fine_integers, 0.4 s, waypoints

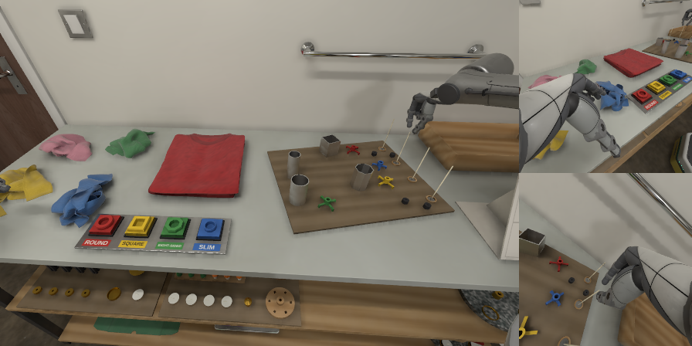R 672 -670 158, 6 -1 -100, 97 -21 6, 7, tips 16 34 134, 17 67 135, 7 47 81, -10 43 71. L 639 489 147, -26 -42 -87, -85 53 0, 104, tips 9 10 133, 25 -112 135, 7 -113 135, -11 -113 131. Base. Head -15 40. Camera 137 -22 537, 74 -20 -64, -26 -97 0
67190,-67025,15778,24129,19401,619,729,1579,3369,13399,1669,6736,13537,679,4700,8054,-1037,4344,7148,63943,48950,14703,12880,-23322,3487,10370,877,992,13309,2490,-11245,13485,651,-11257,13531,-1136,-11318,13131,0,0,0,-2597,6947

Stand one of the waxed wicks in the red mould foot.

67199,-67088,12535,24138,19393,622,694,1480,3373,13392,1605,6760,13551,669,4693,8085,-1036,4344,7158,63958,48949,14688,12877,-23320,3492,10370,877,991,13309,2491,-11245,13485,651,-11257,13531,-1137,-11318,13131,-10,-11,3,-2593,6947
